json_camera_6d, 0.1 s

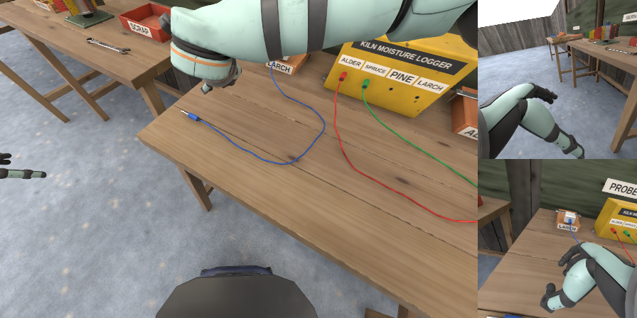R -52 -175 413, -42 16 89, 75 -49 44, 23, tips 13 15 91, 14 64 92, 5 36 62. L -441 15 343, 18 -4 98, 93 33 -16, 81, tips 13 10 103, 18 -89 104, 3 -89 105. Base. Camera 357, 1 -52 -85
{"right": {"position": [-0.052, -0.175, 0.413], "rotation": [-0.512, -0.854, -0.087, 0.750, -0.495, 0.438], "gripper": 0.023, "thumb": [0.013, 0.015, 0.091], "index": [0.014, 0.064, 0.092], "middle": [0.005, 0.036, 0.062]}, "left": {"position": [-0.441, 0.015, 0.343], "rotation": [0.318, -0.942, -0.102, 0.930, 0.331, -0.159], "gripper": 0.081, "thumb": [0.013, 0.010, 0.103], "index": [0.018, -0.089, 0.104], "middle": [0.003, -0.089, 0.105]}, "base": [0.000, 0.000, 0.000]}

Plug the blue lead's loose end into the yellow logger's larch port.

{"right": {"position": [-0.069, -0.154, 0.417], "rotation": [-0.623, -0.769, -0.143, 0.663, -0.616, 0.424], "gripper": 0.023, "thumb": [0.013, 0.014, 0.091], "index": [0.013, 0.064, 0.092], "middle": [0.005, 0.036, 0.062]}, "left": {"position": [-0.441, 0.015, 0.343], "rotation": [0.319, -0.942, -0.102, 0.930, 0.332, -0.159], "gripper": 0.081, "thumb": [0.013, 0.010, 0.103], "index": [0.018, -0.089, 0.104], "middle": [0.003, -0.089, 0.105]}, "base": [0.000, 0.000, 0.000]}
